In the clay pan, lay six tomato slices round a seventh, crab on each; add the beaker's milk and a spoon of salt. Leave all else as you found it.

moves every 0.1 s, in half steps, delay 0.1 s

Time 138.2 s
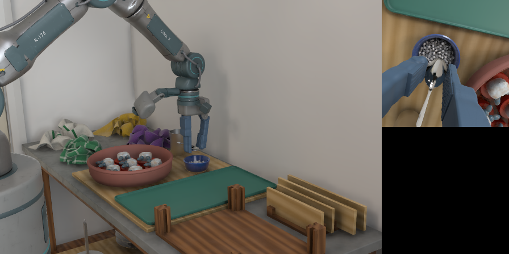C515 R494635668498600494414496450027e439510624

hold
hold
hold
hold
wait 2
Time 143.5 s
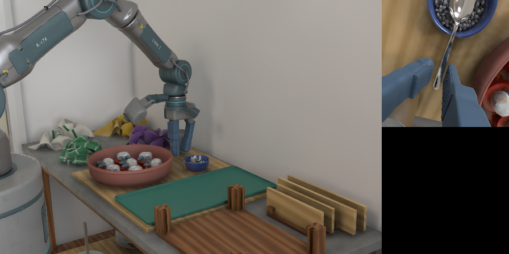C515 R484644686498600494420495441019e435518635

hold
hold
R498496499500500500481
hold
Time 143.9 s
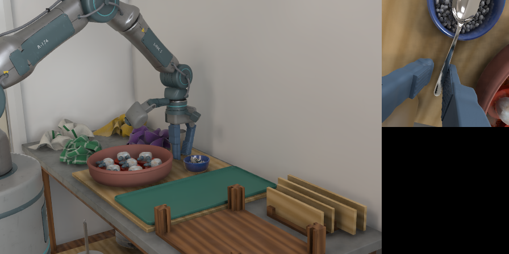C515 R484646686498600494420495441019e436520636

hold
R499496497
hold
hold
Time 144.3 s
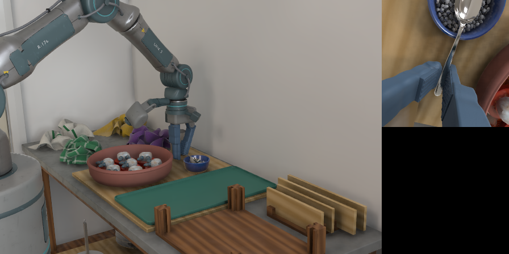C515 R484646686498600494420495441008e436520636

hold
R497482501509498508500
R497466505520498517500
R498450508532498528500
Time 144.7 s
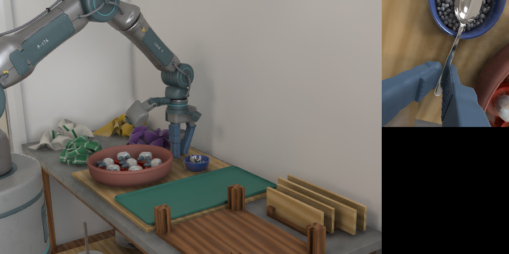C515 R484644687495600498420494440008e436520635

R498444511540500535500
R501448514541500533500
R500464512537500528500
R499486506527500521500
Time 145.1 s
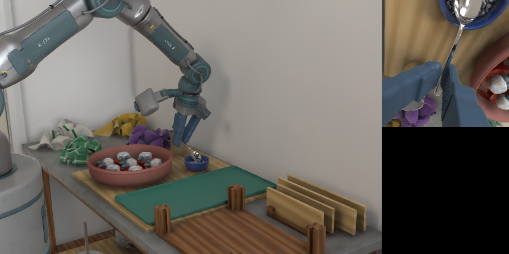C515 R484634690473594522422493438008e442517627

R501504498516500512500
R501518494503500502500
R503526490492500493500
R505528487484500488500
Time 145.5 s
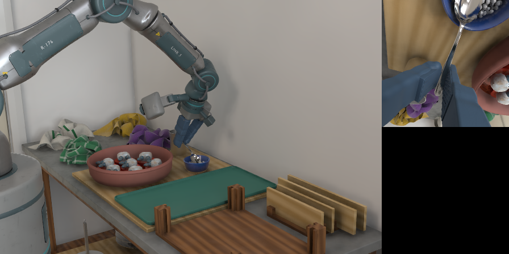C515 R485636690467590530422493437008e446519624

R506526485480500486500
R507520483479500485500
R506516482480500483500
R502508485481500484500
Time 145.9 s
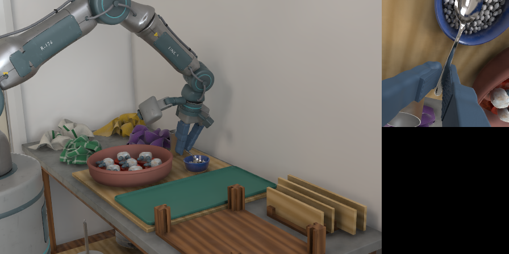C515 R486642687476596517422492438008e445521627

R495500488482500487500
R487488495
R477476500498500499500
R475468504514500508500
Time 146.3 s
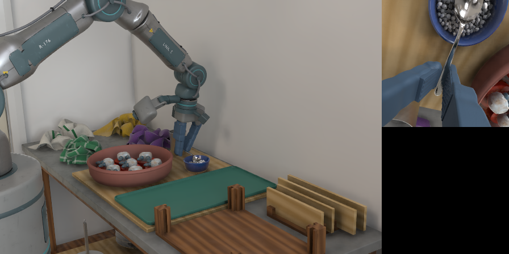C515 R485642686483598508421491439008e441519630

R478464506525500517500
R486478504526500520500
R493492500520500517500
R497508498513500510500
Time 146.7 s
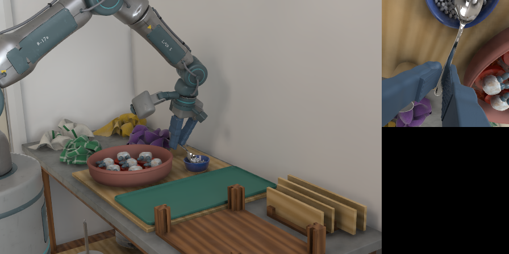C515 R481637687474594521422492438008e441515626

R501512494
R504516489496500495500
R509518484487500490500
R511520485482500487500
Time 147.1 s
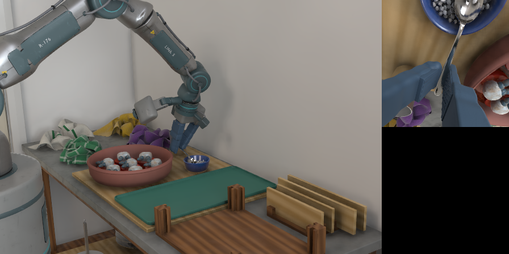C515 R482640686473594523422492438008e444517625

R512516488479500485500
R510512492477500484500
R507506495476500481500
R505504499474500480500
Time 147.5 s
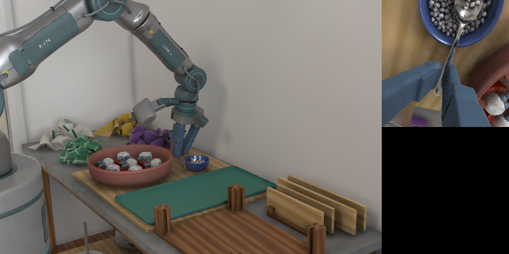C515 R485643684483598508421491439008e442519629

R503500499471500478500
R501498503466500475500
R500494504462498471500
R500488504467498474500
